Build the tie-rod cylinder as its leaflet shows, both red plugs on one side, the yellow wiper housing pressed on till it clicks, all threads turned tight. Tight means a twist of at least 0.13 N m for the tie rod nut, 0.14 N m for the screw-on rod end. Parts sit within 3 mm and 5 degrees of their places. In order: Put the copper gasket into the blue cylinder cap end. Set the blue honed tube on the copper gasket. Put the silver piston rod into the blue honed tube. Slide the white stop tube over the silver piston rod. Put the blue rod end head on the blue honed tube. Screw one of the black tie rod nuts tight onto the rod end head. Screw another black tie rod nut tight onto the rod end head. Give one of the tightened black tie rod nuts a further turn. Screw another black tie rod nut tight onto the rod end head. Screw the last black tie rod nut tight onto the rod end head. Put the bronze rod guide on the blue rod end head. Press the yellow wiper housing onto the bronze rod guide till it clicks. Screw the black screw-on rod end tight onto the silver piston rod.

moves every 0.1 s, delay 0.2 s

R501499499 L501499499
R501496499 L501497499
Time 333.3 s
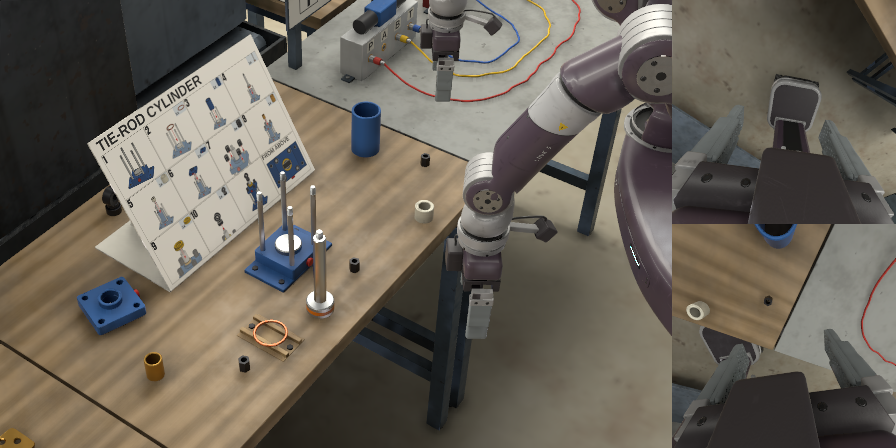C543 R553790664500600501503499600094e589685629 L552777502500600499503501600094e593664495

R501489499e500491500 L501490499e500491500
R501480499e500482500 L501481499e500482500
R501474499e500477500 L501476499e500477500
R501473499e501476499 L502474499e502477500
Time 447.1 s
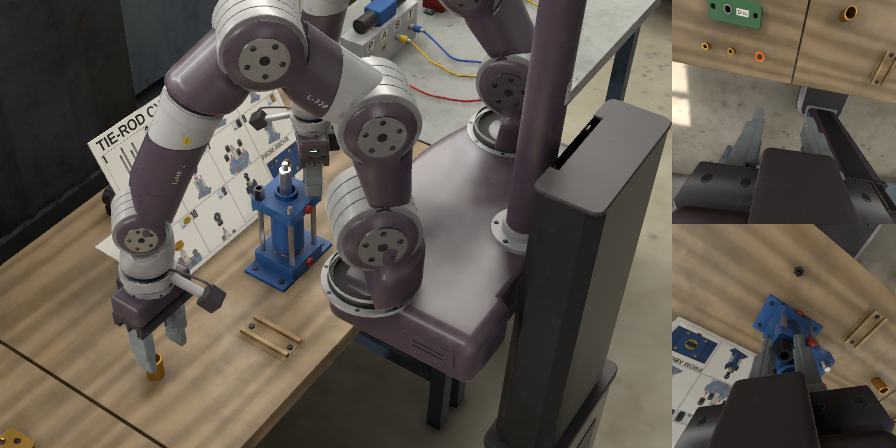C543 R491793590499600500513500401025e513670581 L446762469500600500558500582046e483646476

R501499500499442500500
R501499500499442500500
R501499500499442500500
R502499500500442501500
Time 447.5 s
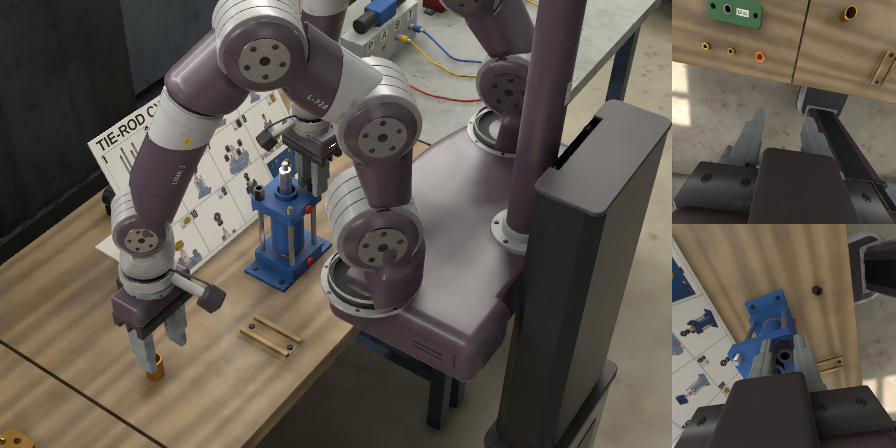C543 R491793590500600500578500438025e513670581 L446762469500600500558500582046e483646476

R501500499500442501500
R501500499500442500500
R501499500500442500500
R502499500499442500500
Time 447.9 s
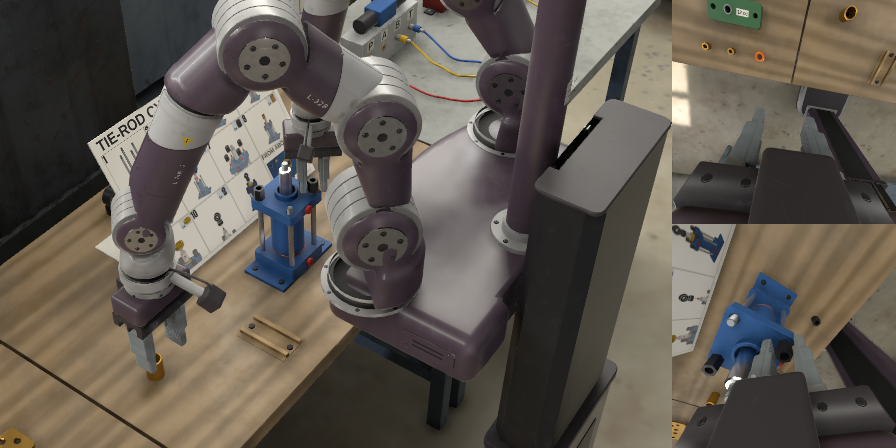C543 R492793590499600500600501509025e513670581 L446762469500600500558500582046e483646476

R502499500499442500500
R501499500500442500500
R501499500500442501500
R501499500500442501500
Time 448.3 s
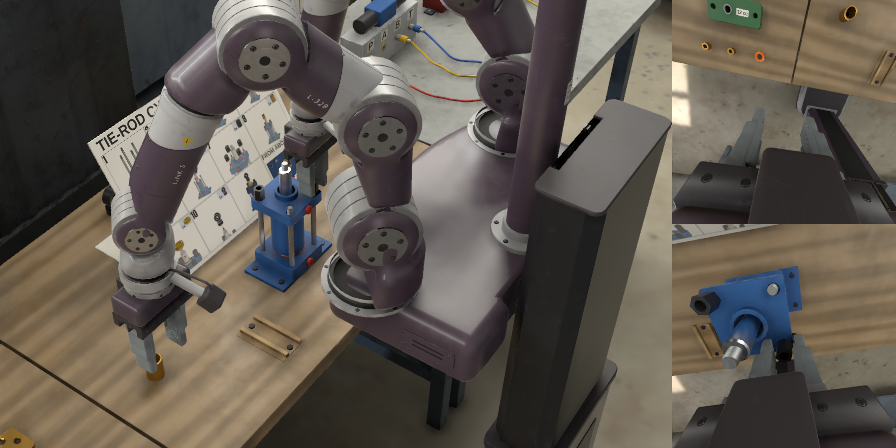C543 R492793590500600500547500588025e513670581 L446762469500600500558500582046e483646476

R502499500500442500500
R501500500500442500500
R501500500500442500500
R501499500500442500500
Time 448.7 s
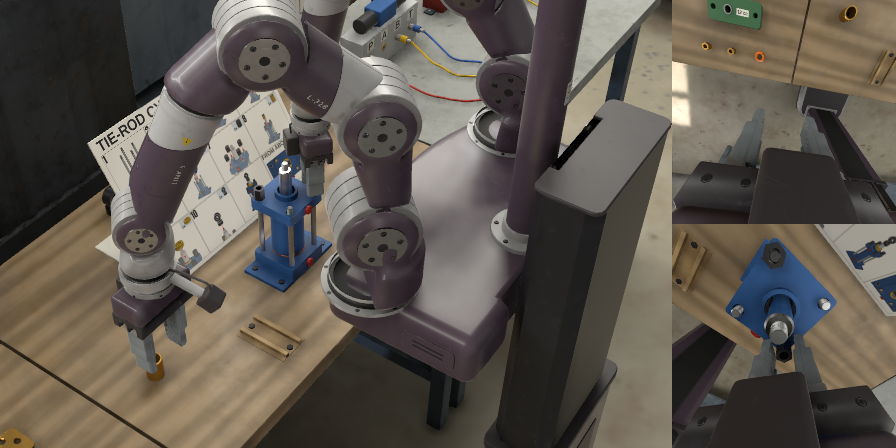C543 R491793590500600500463500593025e513670581 L446762469500600500558500582046e483646476

R501499500499443500500
R502499500499442501500
R501499500500442501500
R501499500500442501500
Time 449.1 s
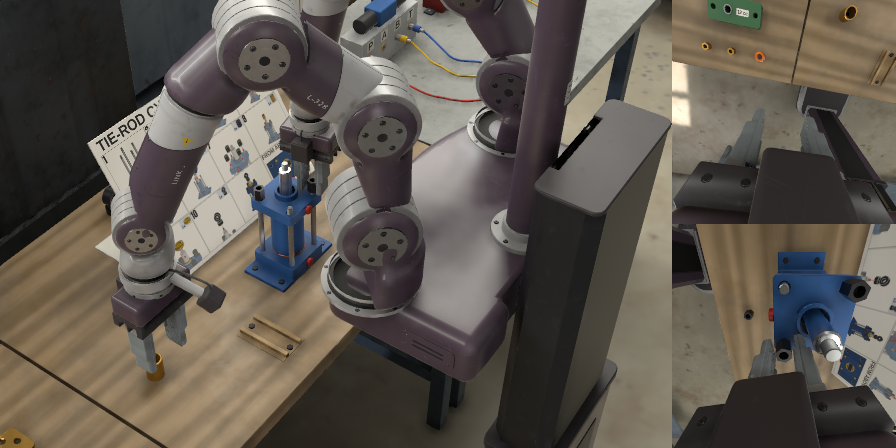C543 R491793590500600500405501532025e513670581 L446762469500600500558500582046e483646476

R501499500500445500475
R501500500500466500500
R501500500500488501500
hold
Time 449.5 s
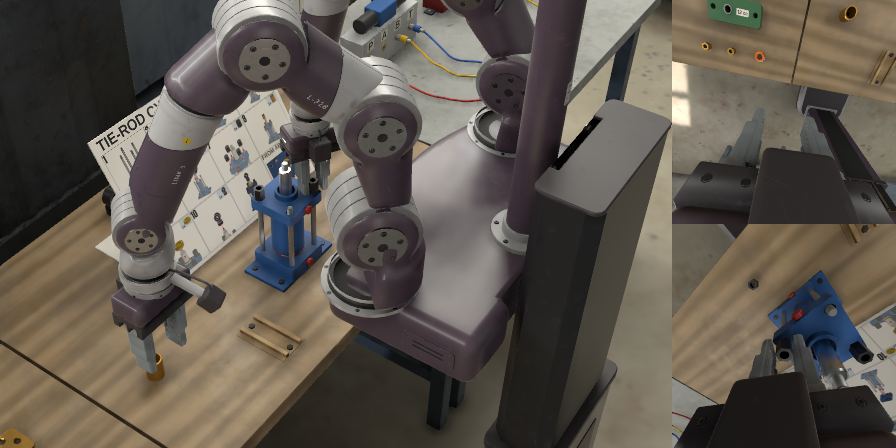C543 R491793590500600500414500449017e513670581 L446762469500600500558500582046e483646476

R502500500500505500500
R502500500500525500500
R502500500500546500500
R501500500500556500500
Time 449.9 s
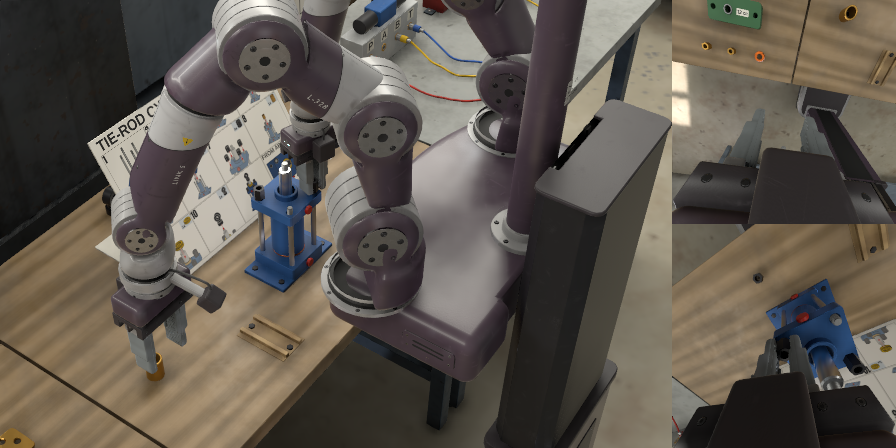C543 R491793590500600500418500442016e513670581 L446762469500600500558500582046e483646476

R501500500500558500500
R501500500500558499500
R501500500500558499500
R501500500500558499500
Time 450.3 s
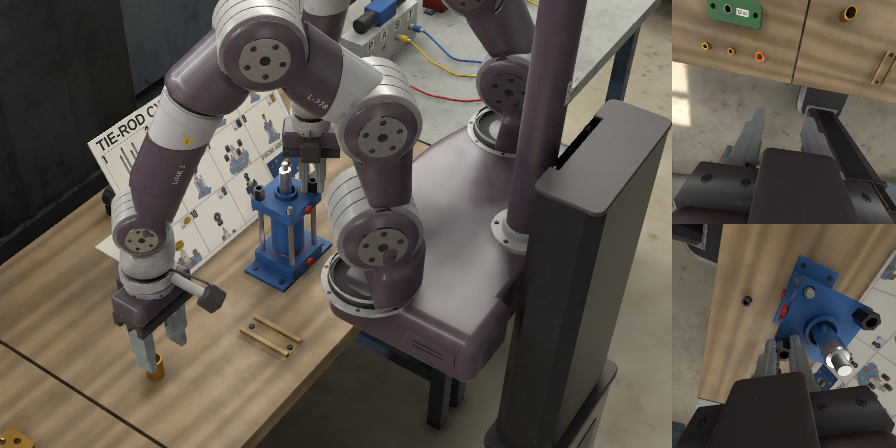C543 R491793590499600500401499515016e514670581 L446762469500600500558500582046e483646476

R501500500500559499500
R501500500500558499500
R501500500500558499500
R501500500500558499500
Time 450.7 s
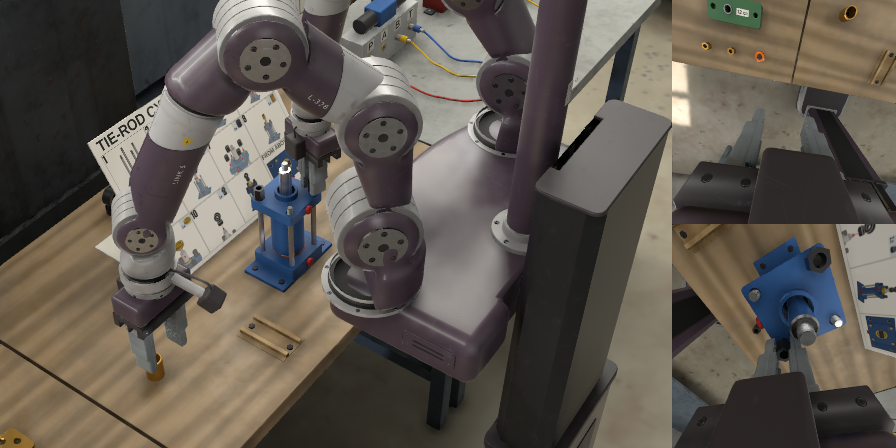C543 R492793590499600500448500585016e513670581 L446762469500600500558500582046e483646476

R501500500500558499500
R501500501500559499500
R501500501500559499500
R501500501500558499500
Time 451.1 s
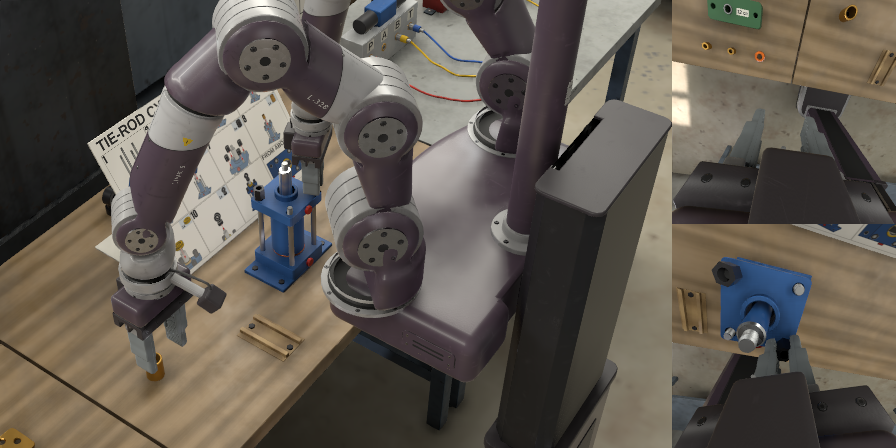C543 R492793590499600500532500595016e513670581 L446762469500600500558500582046e483646476

R501500501500558500500
R501500501500558499500
R501500501500558499500
R501500501500558500500
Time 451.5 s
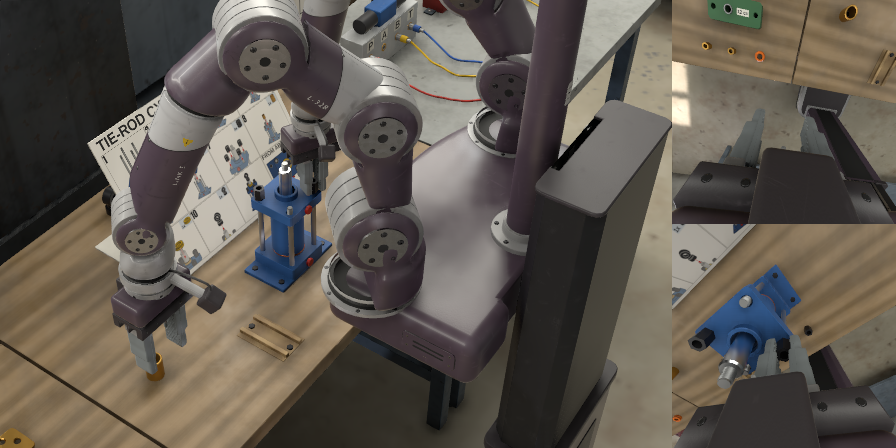C543 R492793590499600500593501536016e513670581 L446762469500600500558500582046e483646476

R501500501500558500500
R501500501500558499500
R501500501500558499500
R502500501500559499500
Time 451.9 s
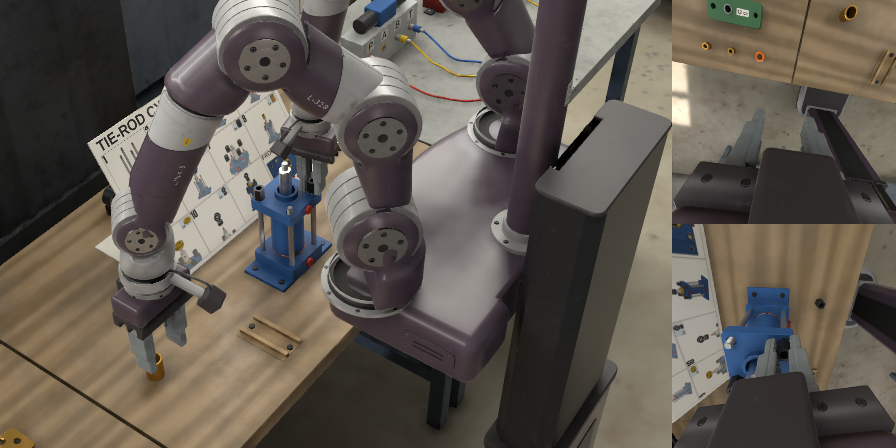C543 R491793590499600500588501452016e513670581 L446762469500600500558500582046e483646476

R502500501500555499500
R502500501500534499500
hold
hold
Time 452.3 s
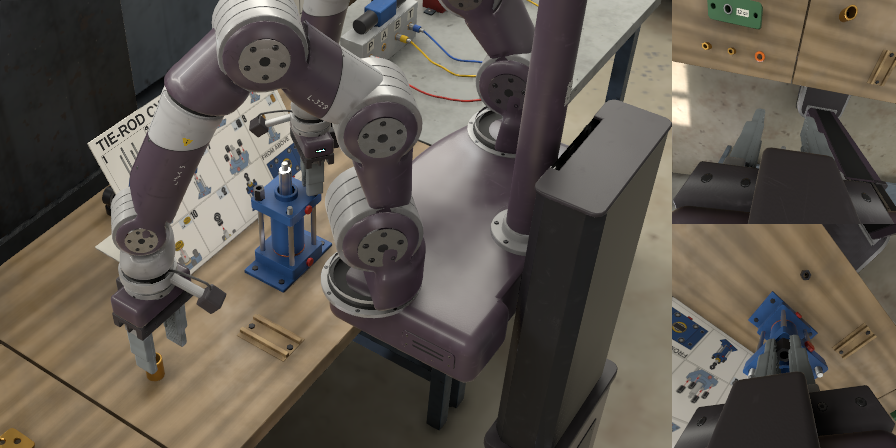C543 R491793590499600500522500402016e513670581 L446762469500600500558500582046e483646476

hold
R502500501500500499510
R502500501500500499509
hold
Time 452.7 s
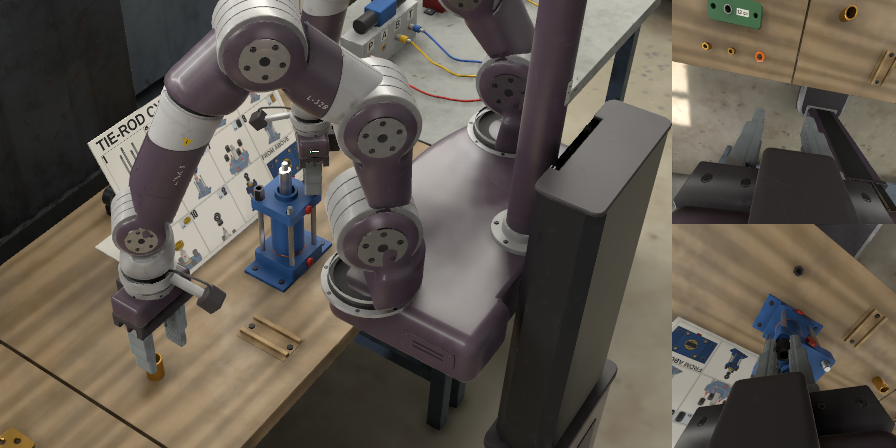C543 R491793590499600500511500401016e513670581 L446762469500600500558500582046e483646476

hold
R501499499500487500500
R501499499500463500500
R502499500499447501500
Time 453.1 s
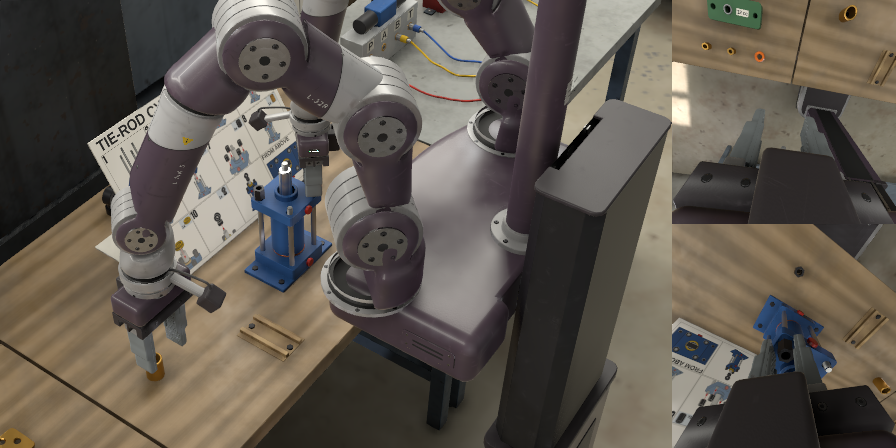C543 R491793590500600500511500401025e513671582 L446762469500600500558500582046e483646476

R502499500499442501500
R501499500500442500500
R501499500500442500500
R502500500499442500500
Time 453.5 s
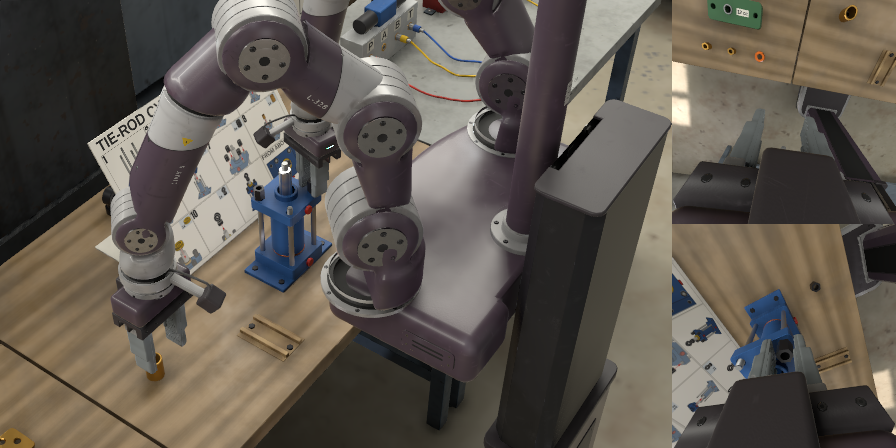C543 R492793590500600500571500430025e513670582 L446762469500600500558500582046e483646476

R502500500499442500500
R501499500500441501500
R501499500500442501500
R502499500500442500500
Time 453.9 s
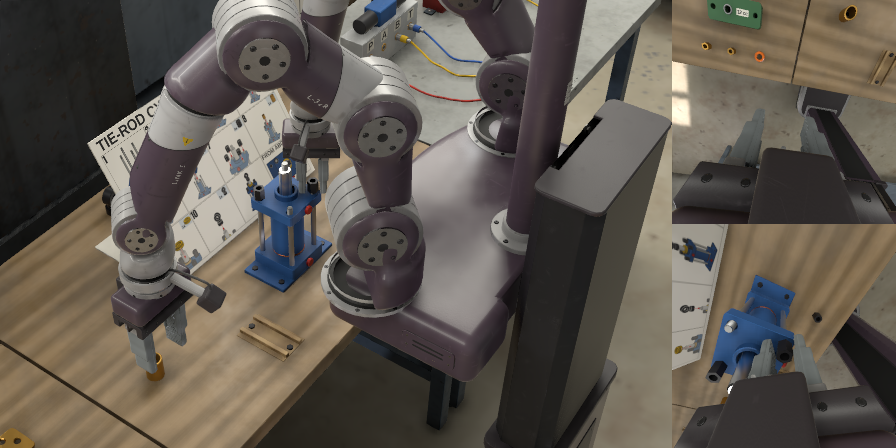C543 R492793590500600500600500509025e513671581 L446762469500600500558500582046e483646476

R501499500500442500500
R501499500499442500500
R501499500499442500500
R501500500500442500500
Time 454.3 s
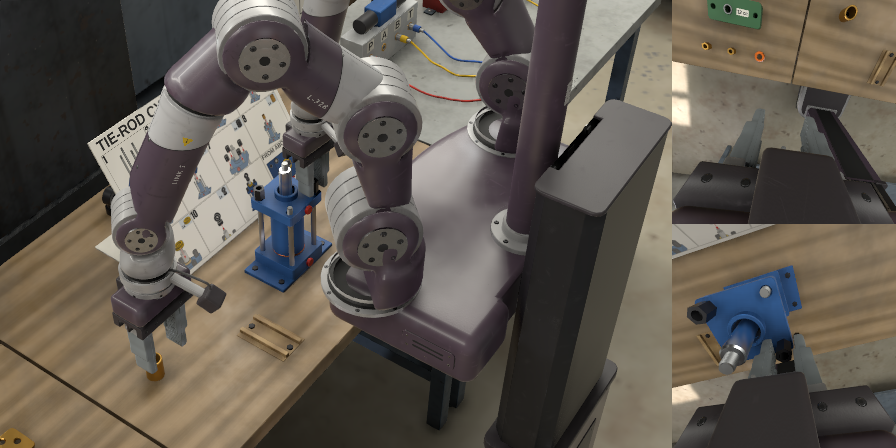C543 R491793590500600500557500582025e513670581 L446762469500600500558500582046e483646476

R501500500500442501500
R502499500500442501500
R502499500500442500500
R501499500500442500500
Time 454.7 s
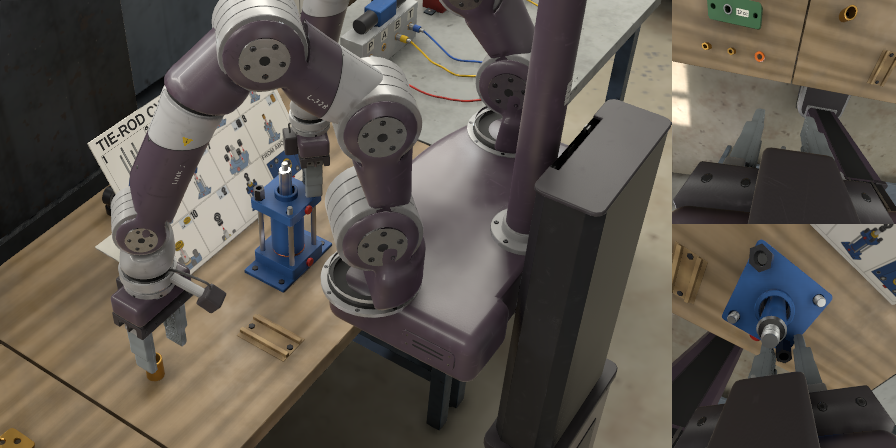C543 R491793590500600500474500596025e513671581 L446762469500600500558500582046e483646476

R501499500500442500500
R501499500500442501500
R502499500499442501500
R502500500499442500500
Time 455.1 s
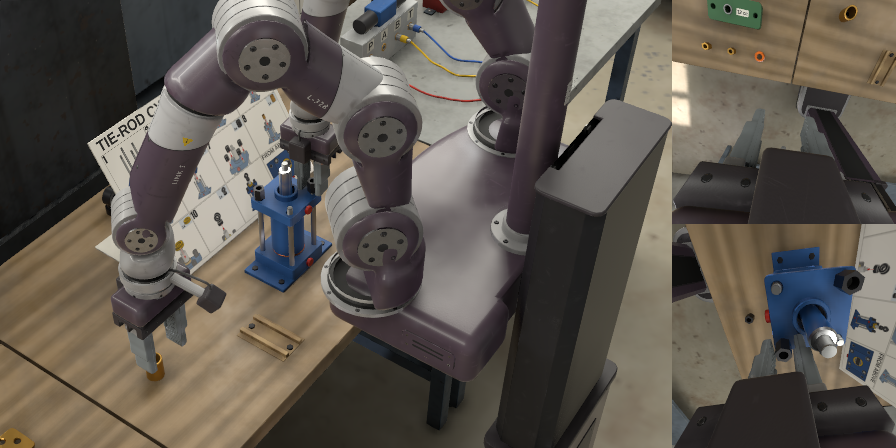C543 R491793590500600500409500542025e513671581 L446762469500600500558500582046e483646476

R501500500500442500500
R501499500500455501475
R501499500500478501500
hold
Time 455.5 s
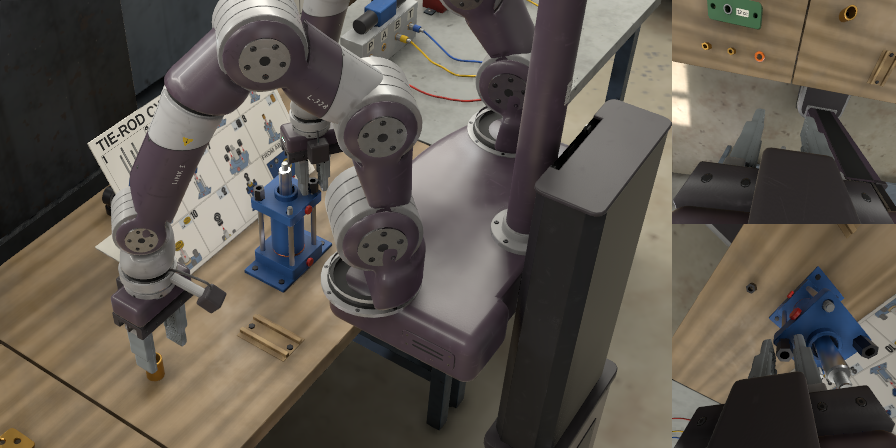C543 R492793590500600500409500458025e513671581 L446762469500600500558500582046e483646476

R502499500500500500500
R502499500500513500500
R502499500500536500500
R502499500500553500500
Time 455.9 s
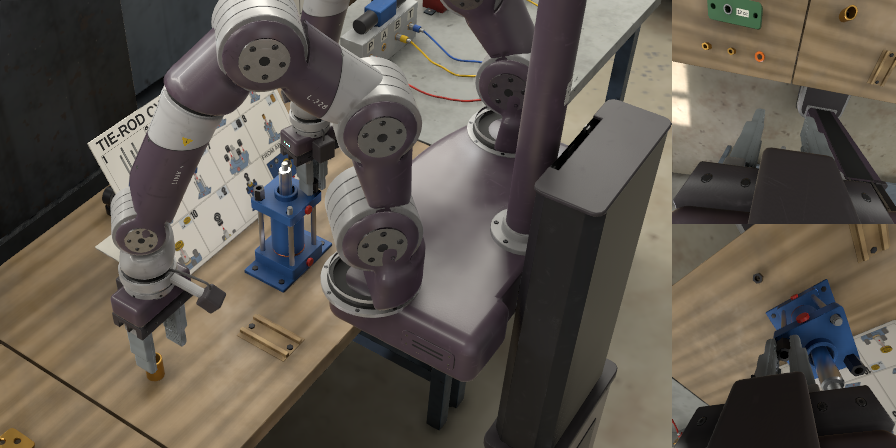C543 R491793590500600500420500441016e513671581 L446762469500600500558500582046e483646476

R501499500501558500500
R501499500501558499500
R501499500500558499500
R501499500500558500500
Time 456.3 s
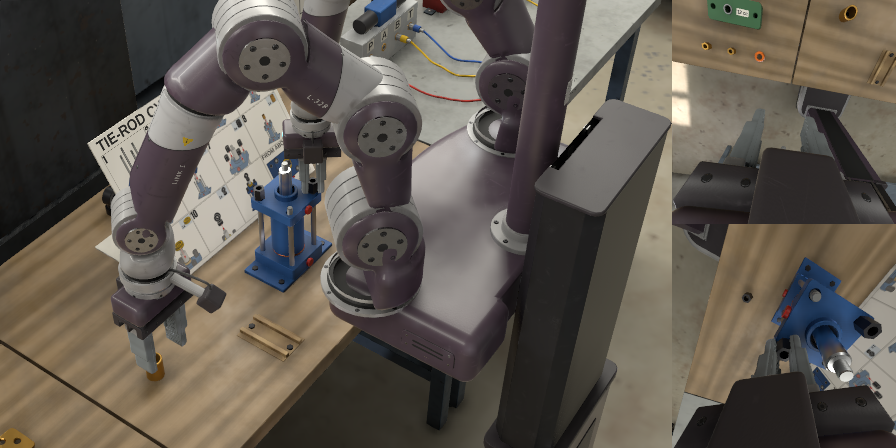C543 R491793590500600500400500505016e513671581 L446762469500600500558500582046e483646476

R501499500500558499500
R501499500500558499500
R500499500500558499500
R500499500500558499500
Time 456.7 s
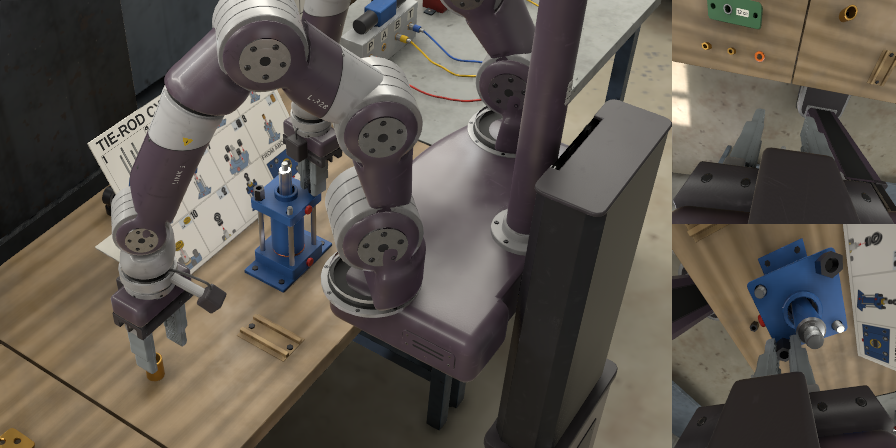C543 R492793590500600500439500579016e513671581 L446762469500600500558500582046e483646476

R500499500500558499500
R500499501500558499500
R500499501500558499500
R500499501500558499500
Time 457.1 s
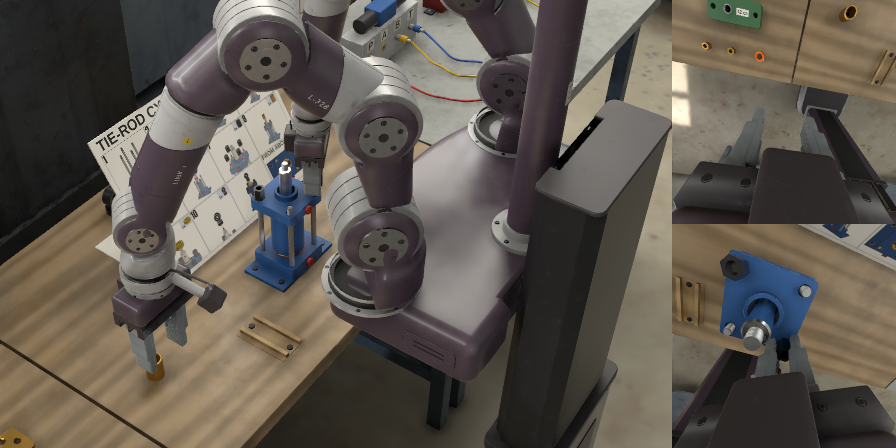C543 R492793590499600500522500598016e513671581 L446762469500600500558500582046e483646476

R500499501500558499500
R501499501500558499500
R501499501500558499500
R501499501500558499500
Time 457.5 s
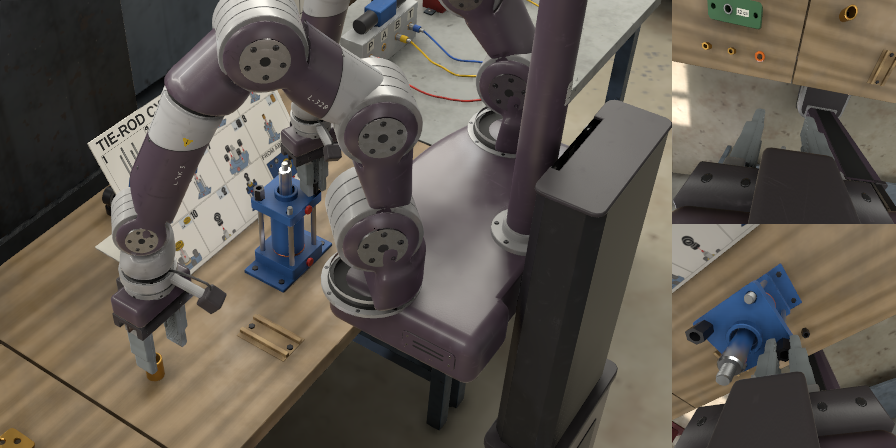C543 R492793590500600500589500546016e513671581 L446762469500600500558500582046e483646476

R501499501500558499500
R501499501500559499500
R502499501500558499500
R502499501500558499500
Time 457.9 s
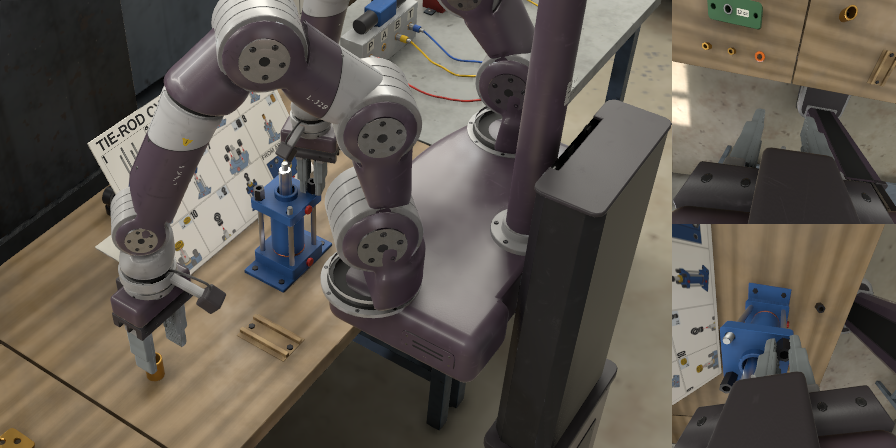C543 R491793590499600500592501462016e513671581 L446762469500600500558500582046e483646476

R502499501500558499500
R502499501500545499500
R502499501500522499500
hold
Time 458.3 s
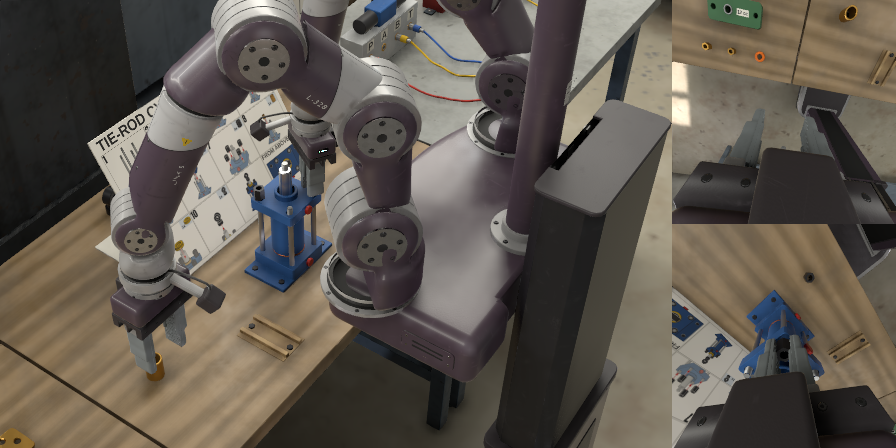C543 R491794590499600500530500405016e513671582 L446762469500600500558500582046e483646476

hold
hold
R502499501500500499510
R502499501500500499509
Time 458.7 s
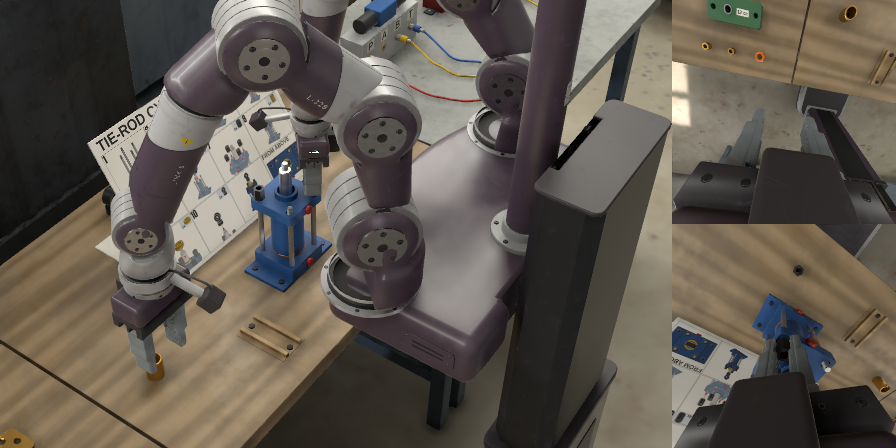C543 R491794590499600500511500401016e512671582 L446762469500600500558500582046e483646476

hold
R502500500500499500500
R501500499500486500500
R501499500500464500500
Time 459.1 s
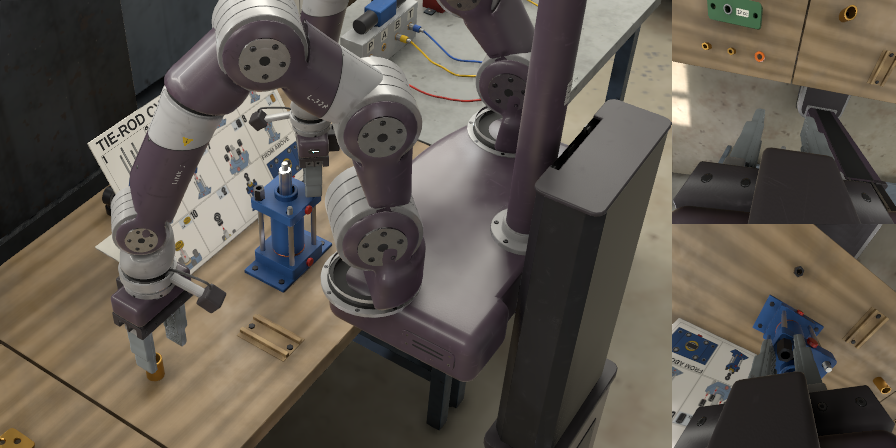C543 R491793590500600500510500401025e512671582 L446762469500600500558500582046e483646476

R501499500500447500500
R502499500499442500500
R502499500499442500500
R501499500499442501500
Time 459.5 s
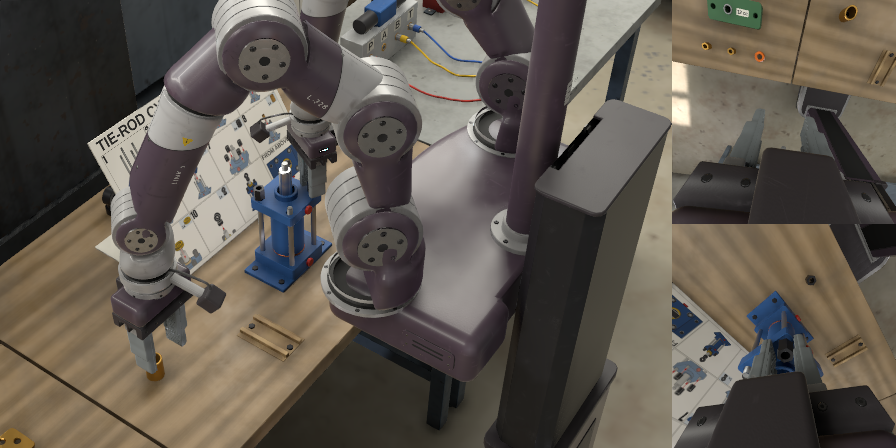C543 R491794590500600500554500416025e512671581 L446762469500600500558500582046e483646476

R501499500499442501500
R501499500500442500500
R501499500500442500500
R501500500500442500500
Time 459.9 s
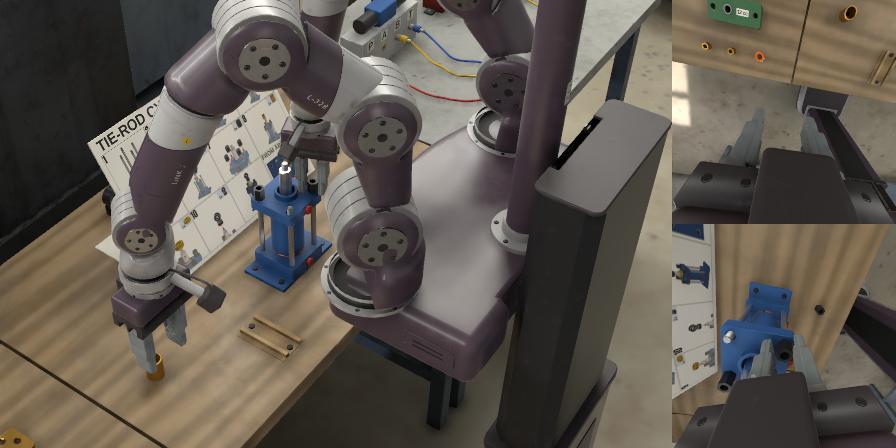C543 R491794590500600500599500487025e513671582 L446762469500600500558500582046e483646476

R502500500499442501500
R502499500499442500500
R502499500500441500500
R501499500500441501500
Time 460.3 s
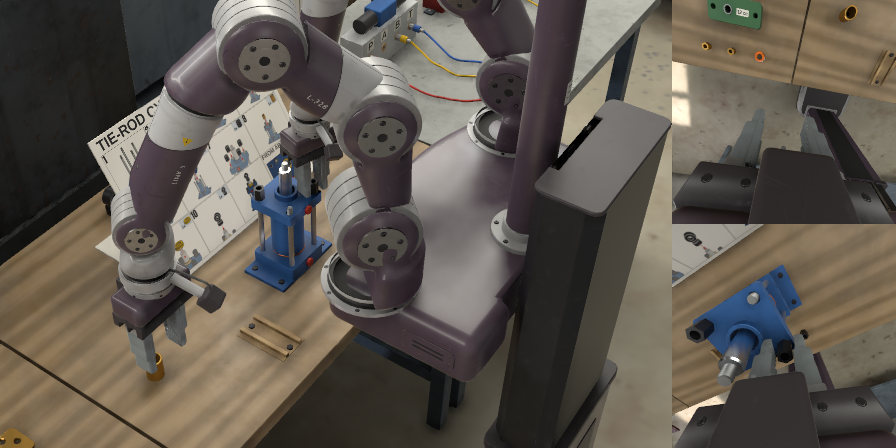C543 R491794590500600500574500568025e513671582 L446762469500600500558500582046e483646476

R501499499500442501500
R501499500500442500500
R502500500500442500500
R502500500500442500500
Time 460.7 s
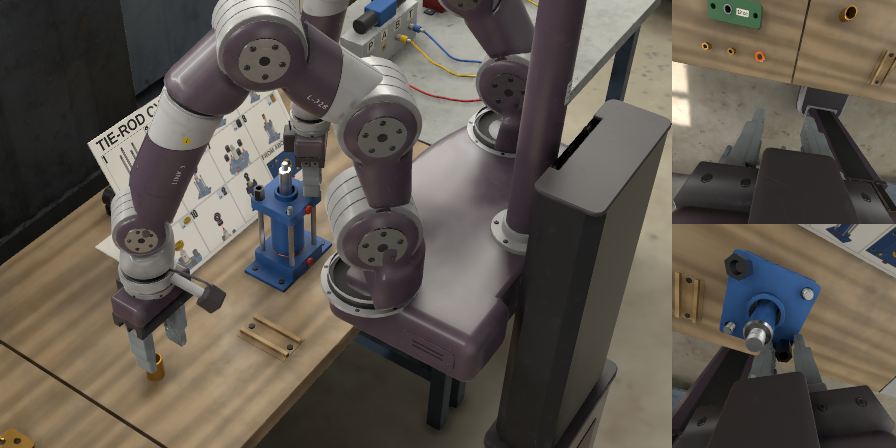C543 R491793590499600500495500600025e513671581 L446762469500600500558500582046e483646476

R502499500500442500500
R501499500500442500500
R501499500499442500500
R501499500499442501500
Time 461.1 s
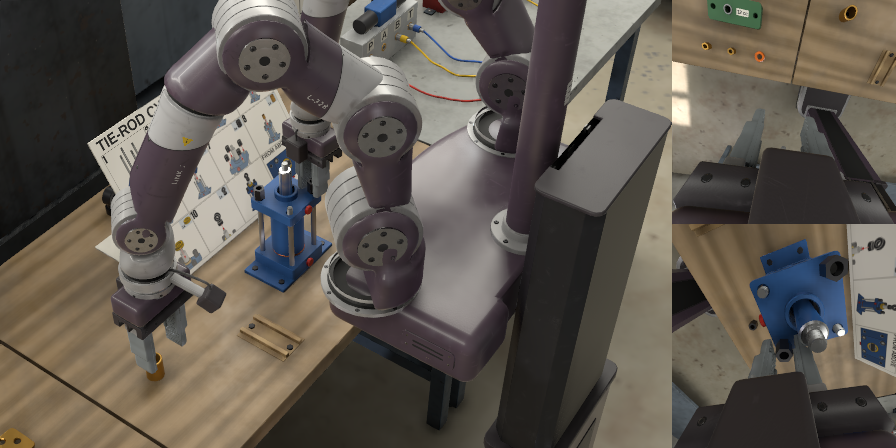C543 R491794590500600500420500560025e513671581 L446762469500600500558500582046e483646476

R501499500500442501500
R502500500500442501500
R502500500500455500475
R501499500500478500500
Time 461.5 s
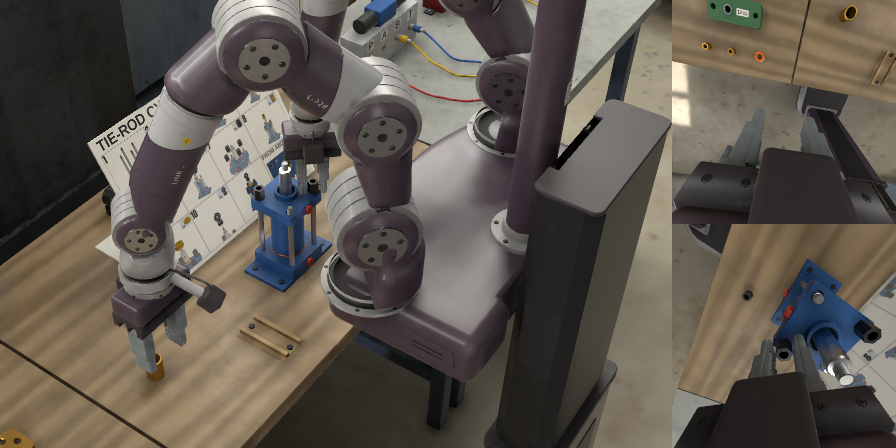C543 R491793590500600500403500478025e513671581 L446762469500600500558500582046e483646476

hold
hold
R502499500500513500500
R502499500500536500500
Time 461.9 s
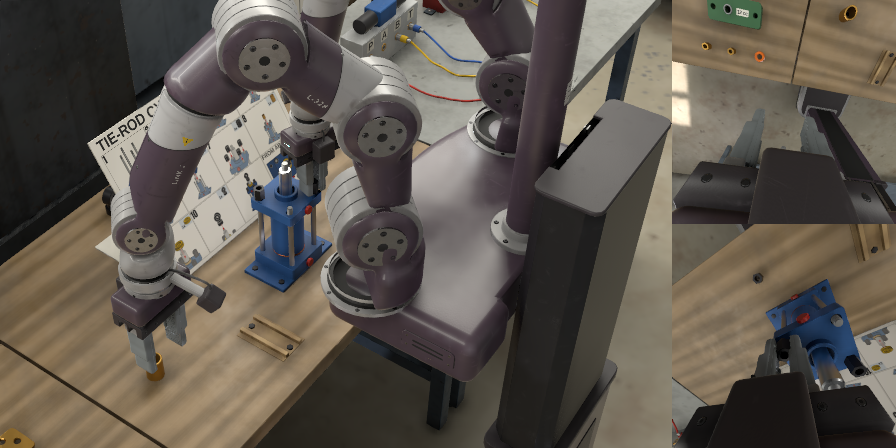C543 R491794590500600500420500441016e513671581 L446762469500600500558500582046e483646476

R502499500500552500500
R501499500500558500500
R501499500500558499500
R501499500500558499500
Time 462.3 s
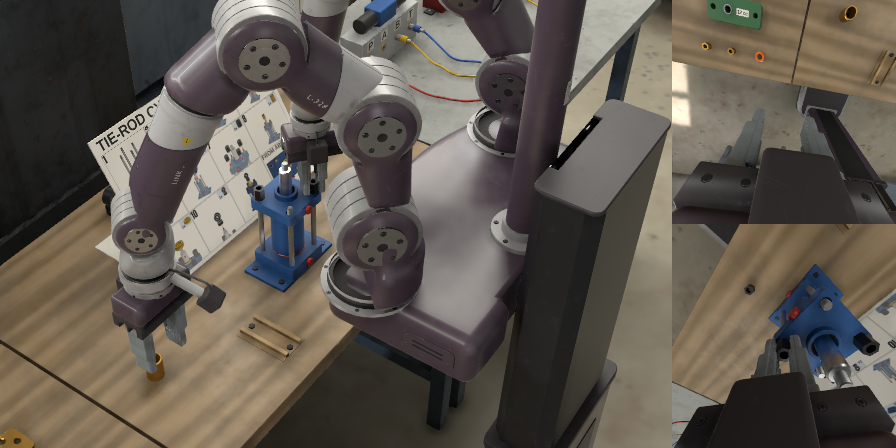C543 R491794590500600500402500483016e513671581 L446762469500600500558500582046e483646476

R501499500500558499500
R501499500500558499500
R501499500500558499500
R501499500500558499500
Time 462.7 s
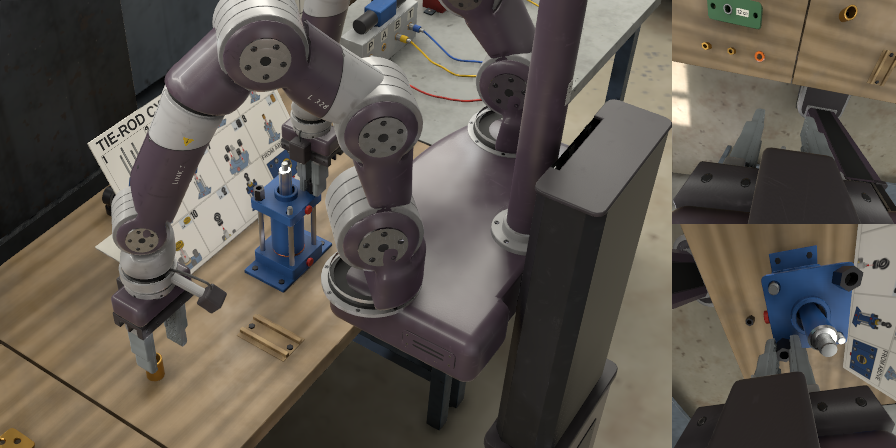C543 R492794590499600500423500564016e513671582 L446762469500600500558500582046e483646476

R500499500500558499500
R500499500500559499500
R500499501500558499500
R500499501500558499500
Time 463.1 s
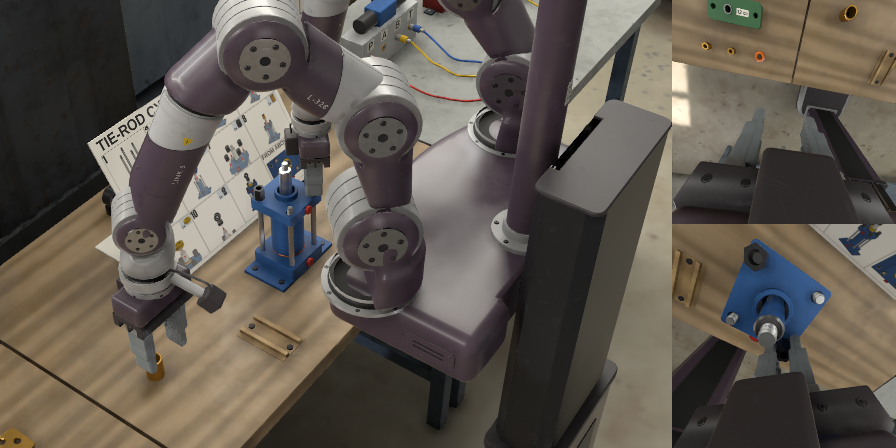C543 R492794590499600500500500600016e513671582 L446762469500600500558500582046e483646476

R500499501500558499500
R501499501500558500500
R501499501500559500500
R501499501500558499500
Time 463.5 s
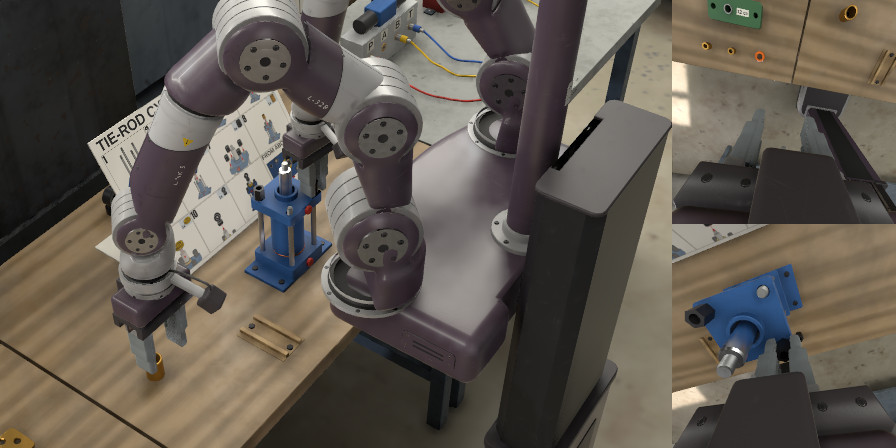C543 R492794590500600500576500565016e512671582 L446762469500600500558500582046e483646476

R501499501500558499500
R501499501500558499500
R501499501500558499500
R501499501500559499500
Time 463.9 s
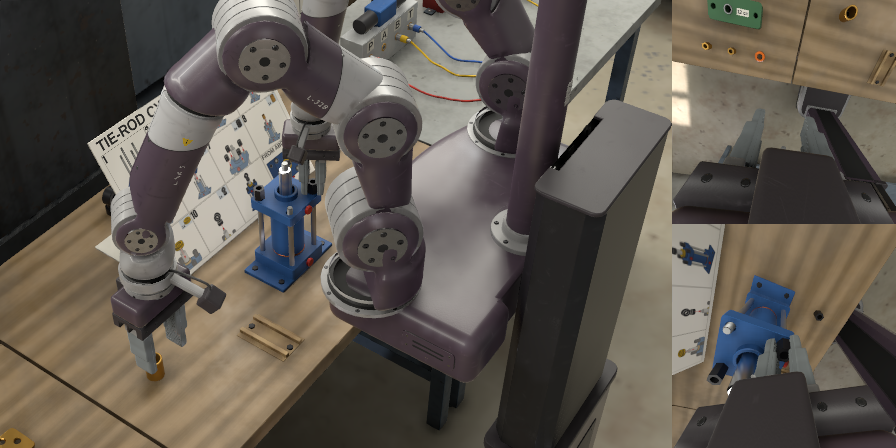C543 R491794590499600500598501483016e512671582 L446762469500600500558500582046e483646476

R502499501500559499500
R502499501500558499500
R502499501500545499500
R502499501500522499500
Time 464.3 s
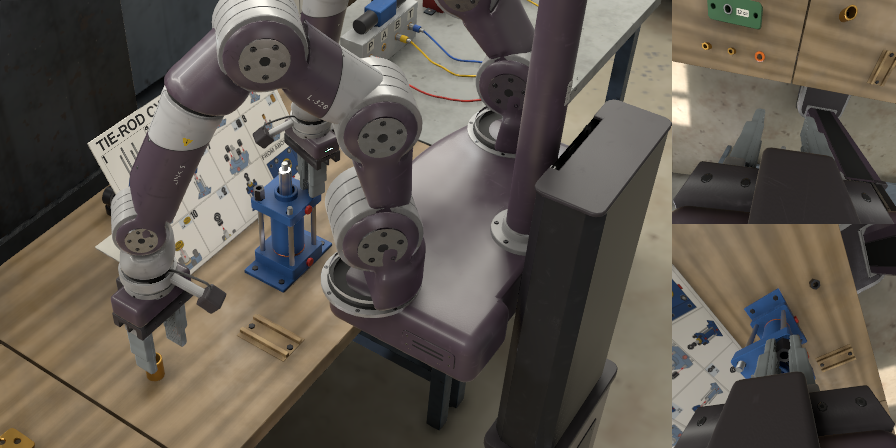C543 R491794590499600500559500419016e512671582 L446762469500600500558500582046e483646476

hold
hold
R502499501500500499510
R502499501500500499509
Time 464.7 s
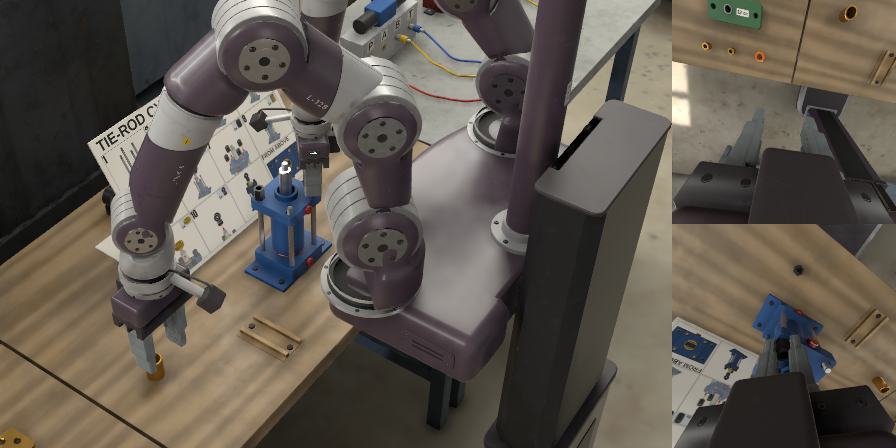C543 R491794590499600500511500401016e512671582 L446762469500600500558500582046e483646476

hold
hold
R502499499500495500500
R501499499500475500500
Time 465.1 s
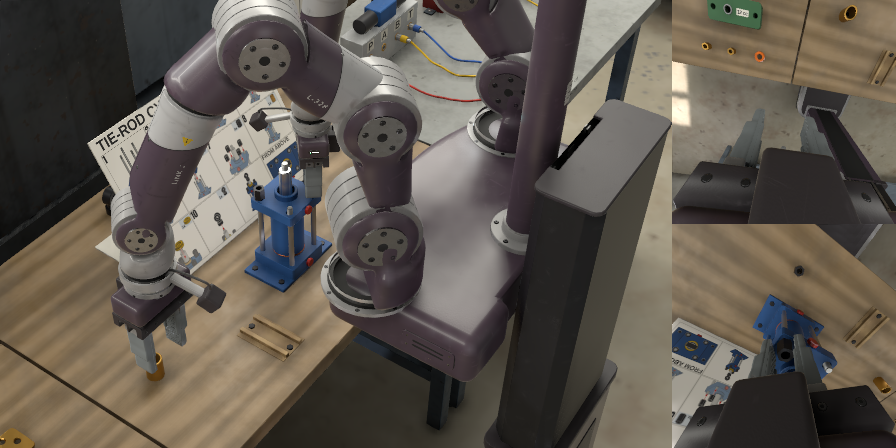C543 R491794590499600500510500401025e512671582 L446762469500600500558500582046e483646476

R501499500500454500500
R502499500499444500500
R502499500499442500500
R501500500500442500500
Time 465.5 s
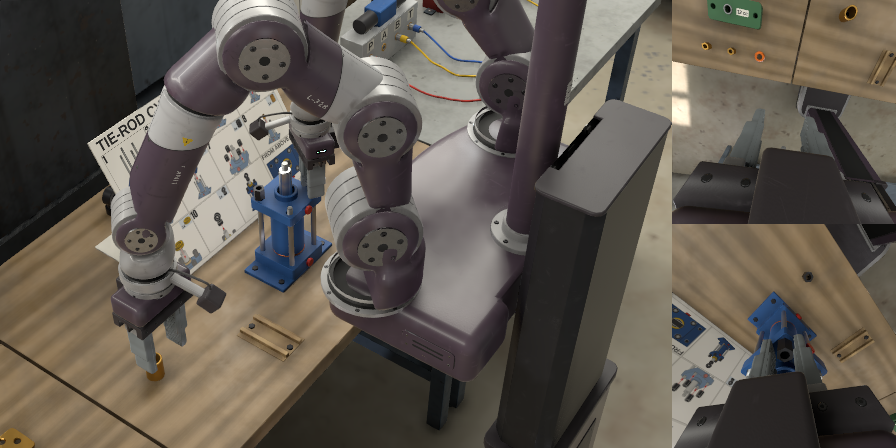C543 R491794590500600500545500411025e512671582 L446762469500600500558500582046e483646476

R501500500500442501500
R501499500499442501500
R501499500499443500500
R502499500500442500500
